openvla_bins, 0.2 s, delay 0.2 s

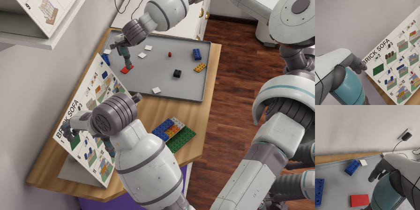R -152 -212 1661, 2 66 75, -41 -68 61, 53, tips 22 8 154, 22 108 154, 9 54 93. L -193 112 1076, -1 66 75, 87 37 -32, 119, tips 21 14 152, 30 -130 154, 6 -130 154. Base. Camera 1183, 1 -66 -75

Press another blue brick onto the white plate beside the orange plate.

105 119 140 126 133 133 113 128 128 128 128 128 128 128 128 128 128 128 128 128 128 128 255 128 128 128 128 128 128 128 128 128 128 128 128
